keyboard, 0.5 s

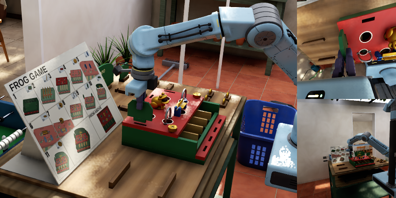R 6 569 1194, 0 100 0, 37 0 93, 6. Camera 730, 2 42 91, 100 -5 0

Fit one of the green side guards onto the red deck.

> d1 f8 x6
